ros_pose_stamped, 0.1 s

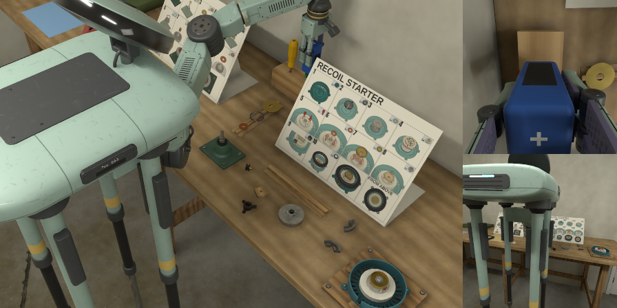R 828 44 178, 0 0 -100, -100 2 0, 41. Base. Camera -290 -852 1163, 46 53 -71, 76 -65 0
pose: {position: {x: 0.8281, y: 0.0436, z: 0.1779}, orientation: {x: 0.701, y: -0.713, z: 0.000, w: 0.001}}
gripper: {position: 0.0414}
base: {forward: 0.0000, left: 0.0000, turn_left: 0.000}

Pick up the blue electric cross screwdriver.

pose: {position: {x: 0.8274, y: 0.0428, z: 0.1939}, orientation: {x: 0.702, y: -0.713, z: 0.000, w: 0.001}}
gripper: {position: 0.0278}
base: {forward: -0.0001, left: 0.0000, turn_left: 0.000}
